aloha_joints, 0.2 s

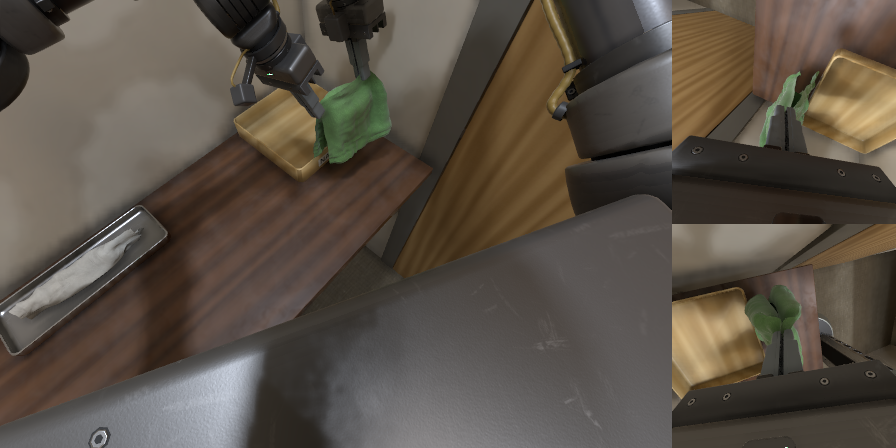R joints 119 4 -144 70 -74 49 -160, 582 -245 232, -23 -21 -95, -83 -46 30, 2. L joints 98 -3 -86 76 -70 15 115, 517 -129 231, -8 -43 -90, 84 46 -30, 2. Torso joints 724. Base. Camera 110 -22 600, 43 -16 -89, -34 -94 0
[1.705, -0.045, -1.499, 1.321, -1.230, 0.267, 2.010, 0.02, 2.075, 0.067, -2.509, 1.219, -1.290, 0.852, -2.787, 0.02, 0.724, 0.000, 0.000, 0.000]

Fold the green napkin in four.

[1.705, -0.044, -1.498, 1.322, -1.230, 0.268, 2.009, 0.03, 2.075, 0.066, -2.509, 1.219, -1.290, 0.851, -2.787, 0.03, 0.724, 0.000, 0.000, -0.001]
